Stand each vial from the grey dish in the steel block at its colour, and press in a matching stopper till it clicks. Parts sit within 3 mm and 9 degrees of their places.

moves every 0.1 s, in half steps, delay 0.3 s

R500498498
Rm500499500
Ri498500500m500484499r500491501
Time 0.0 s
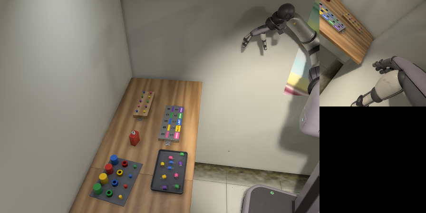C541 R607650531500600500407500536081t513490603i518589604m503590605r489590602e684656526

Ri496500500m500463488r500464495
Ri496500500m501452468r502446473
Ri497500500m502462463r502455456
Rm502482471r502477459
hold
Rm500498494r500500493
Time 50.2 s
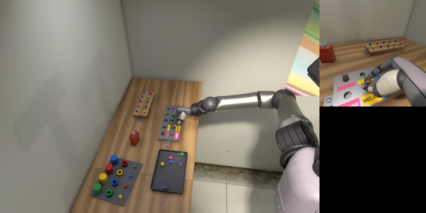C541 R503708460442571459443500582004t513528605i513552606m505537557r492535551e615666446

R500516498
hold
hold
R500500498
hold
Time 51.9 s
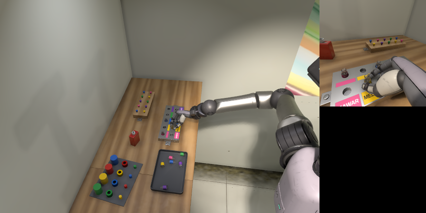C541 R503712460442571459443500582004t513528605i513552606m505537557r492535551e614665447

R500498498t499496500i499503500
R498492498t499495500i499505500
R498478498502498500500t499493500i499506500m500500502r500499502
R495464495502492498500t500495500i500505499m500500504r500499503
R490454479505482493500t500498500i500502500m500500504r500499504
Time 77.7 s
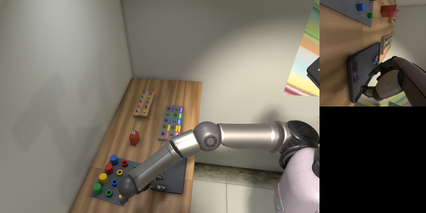C541 R490708380564577498498504600013t513522604i513558605m506537562r492534555e528640379

R503520485
R502514500
R502506510e496508511
R501502516
R502500520
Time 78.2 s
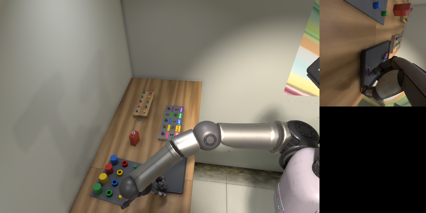C541 R491712376564576490498514599013t513522604i513558605m506537562r492534555e528641380

R502498520
R502498520i499500500
R501498518
R502498520
R502498520
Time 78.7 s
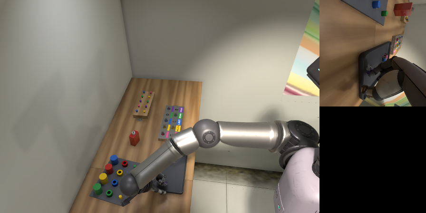C541 R491712380564576490498514599013t513522604i513558605m506537562r492534555e528641383

R501496518
R500488512504500499500
R500480510508500501500
R496474513518500501500
R495474519527500501500
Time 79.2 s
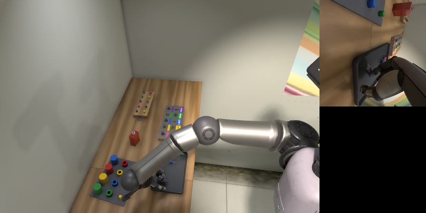C541 R491712384564576490498514599013t513522604i512558605m506537562r492534555e528640385

R495480517522500500500
hold
hold
hold
hold
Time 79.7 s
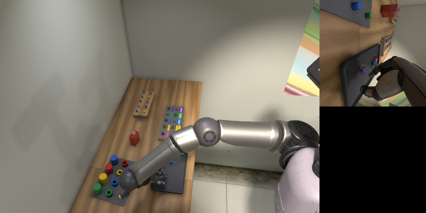C541 R490708387564577500499501600013t513522604i512558605m506537562r492534555e528640382

hold
R501480504502498498500t499502500i500497500
R500464512501496494500t500504499i501496499
R499468531502496489500t500502500i501498500
R498488545502496487500t500503500i500497500
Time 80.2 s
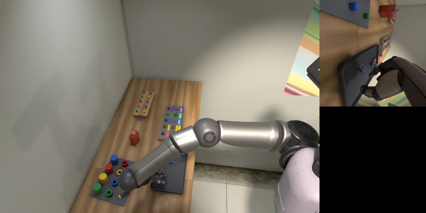C541 R490707387564577501498501600013t513522604i512557605m506537562r492534555e528639382

R498516543502496487500t500499501i500500501
R499532531500494490500t500502500i500497500
R500528514t500499500i500501500
hold
hold
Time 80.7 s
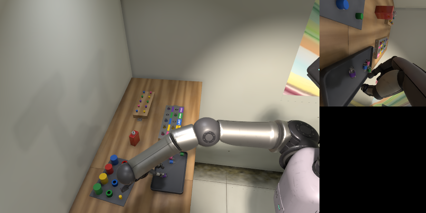C541 R489706395570571503495500600009t513524604i513554605m506537562r492534555e528642383

hold
hold
R502516500t500496500i500504500
R502532500
R502542500502502500500
R502540500
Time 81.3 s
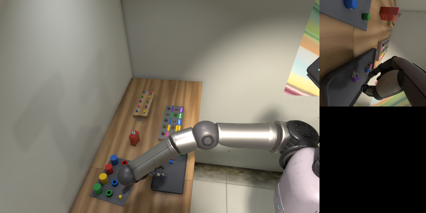C541 R490708395571571504494500600010t513524604i513555605m506537562r492534555e527644383

R502526500
hold
hold
hold
R502498498
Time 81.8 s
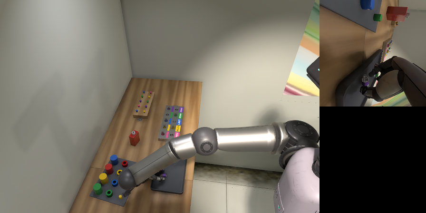C541 R490715395571570504495500600015t513520604i513559605m506537562r492534555e527650382

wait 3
R502498498
hold
hold
Rt500504500i500495500
hold
Rt500504500
Rt500504500i500495500
Ri500495500
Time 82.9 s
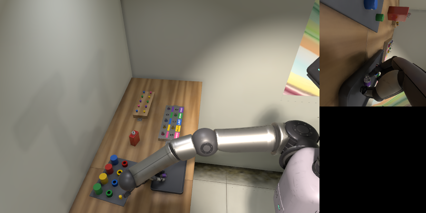C541 R490716395571570504495500600011t513522604i513556605m506537562r492534555e527650381

Rt500503500i500495500
Rt500503500i501495500
Rt500501500i500497499
Rt500506498i501493497m500499499r500500499
Rt501510497i502490496m500500497r500500497
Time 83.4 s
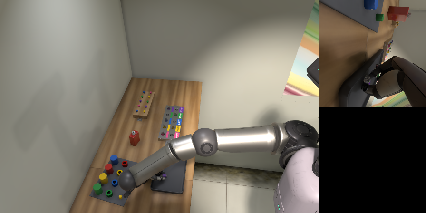C541 R490716395571570504495500600006t513526604i513551606m506537562r492534555e527650381

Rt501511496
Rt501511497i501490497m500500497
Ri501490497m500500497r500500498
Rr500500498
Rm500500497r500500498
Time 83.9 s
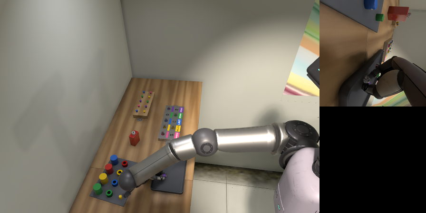C541 R490715395571570504495500600004t512527604i514549605m506537559r492534553e527650381

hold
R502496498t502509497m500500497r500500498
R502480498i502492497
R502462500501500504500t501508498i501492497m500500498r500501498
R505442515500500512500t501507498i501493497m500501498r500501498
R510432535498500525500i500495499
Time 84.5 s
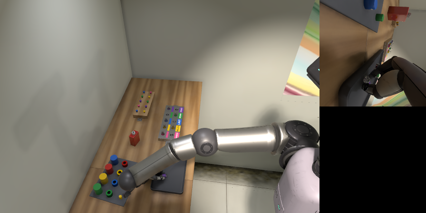C541 R490715395571570504495500600004t513527604i513549605m506537555r492534549e527650381

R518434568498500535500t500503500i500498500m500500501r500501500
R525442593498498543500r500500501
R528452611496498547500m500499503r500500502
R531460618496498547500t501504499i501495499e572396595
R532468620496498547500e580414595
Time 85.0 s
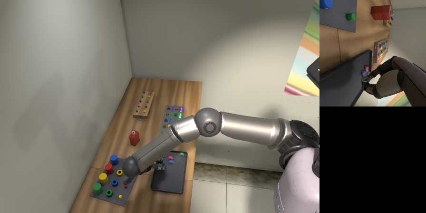C541 R491704404558581504495499600003t513527604i513549606m506537554r492535548e531629391

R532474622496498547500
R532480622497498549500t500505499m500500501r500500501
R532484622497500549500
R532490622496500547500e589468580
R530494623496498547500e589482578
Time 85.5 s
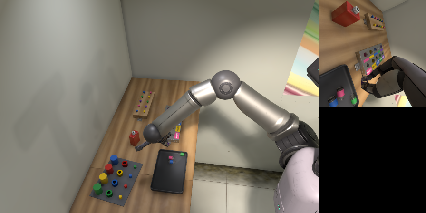C541 R496698429527596502493499600003t514527604i514548606m506537556r492535550e547611410

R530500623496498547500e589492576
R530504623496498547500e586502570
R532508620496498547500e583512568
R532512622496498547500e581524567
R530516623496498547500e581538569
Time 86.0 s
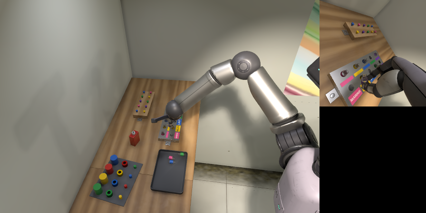C541 R501697455494600500493500600002t513528605i514549606m506537557r492535550e565607425

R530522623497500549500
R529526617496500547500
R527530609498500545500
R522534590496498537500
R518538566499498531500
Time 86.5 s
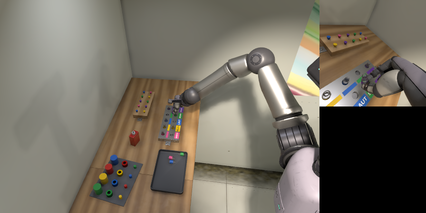C541 R506701480461592497492500600002t513528605i514549606m506537557r492535550e582614439

R511530539500500520500
hold
hold
hold
hold
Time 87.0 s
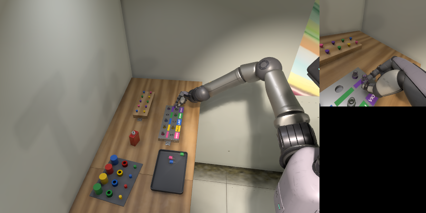C541 R509707493443582495491500600002t513528605i514549606m506537557r492535550e593629447

R504504501
R507510503
R509514503
R508516501
R506516501
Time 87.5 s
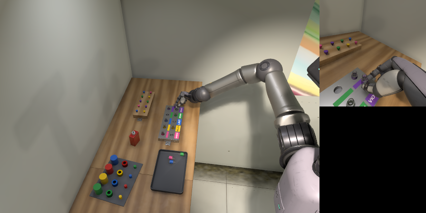C541 R509708493443582495492500600002t513528605i514549606m506537557r492535550e594631448

R504516499
R502512500
R502506498
hold
hold
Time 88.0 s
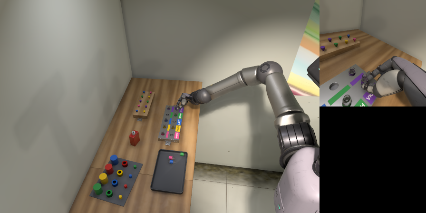C541 R510711494443582495492500600002t513528605i514549606m506537557r492535550e595634449

R502500498t500503499i500496499
R502504498t500501500i500499500
Rt500499500i500501500
R502500498t500498500i500502500
R500496498t500497500i500503500
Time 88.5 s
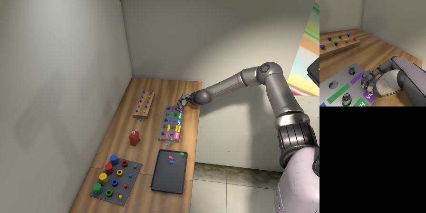C541 R510712494443582495492500600003t513527605i513549606m506537557r492535550e595635449

R500490498t500495500i500505500
R498474498501500496500t500494500i500508500m500500502r500499502
R497458494502502489500t500496500r500499504
R495448472502504477500m499501503e445408463
R495452448502506465500m499500504r500500503e421392445
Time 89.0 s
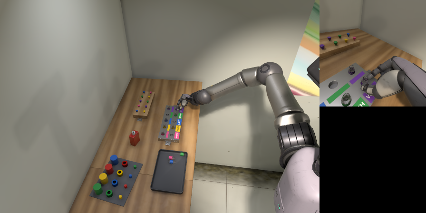C541 R510711494443582495492500600009t513524605i513553606m506537557r492535550e595635449

R495462424502508457500i499500499m500500502r500500502e407392431
R494476410504510453500e404412428
R495486403503510451500m500500501e410434431
R495492403501510449500e420456437
R495494403499510449500e429472444
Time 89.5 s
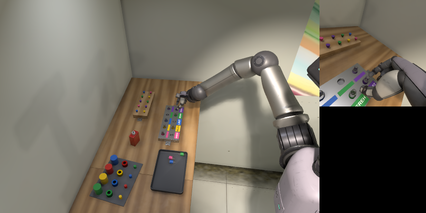C541 R510703484462593499496500600014t513520605i513558605m505537561r492534555e581614439

R495496401499510449500e434484449
R495496401497510450500
R495498401497510450500
R495500403497510450500
R495502403497508450500
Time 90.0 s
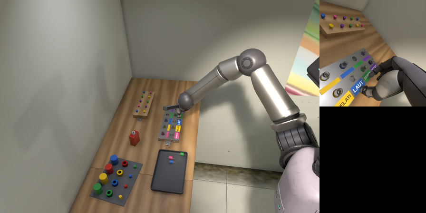C541 R510702465497600501503499600014t513520605i512558605m505537562r492534556e566608427

R495502403495508450500e433524455
R495504403495510450500e435532457
R495508403496510452500
R495510405496510452500
R497514405493510450500
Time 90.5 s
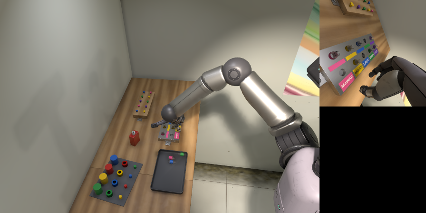C541 R509702446531595497509500600014t513520605i512558605m505537562r492534556e552611417

R498516407491510451500
R497526417492508455500
R496532434493508461500
R498528456495506472500
hold
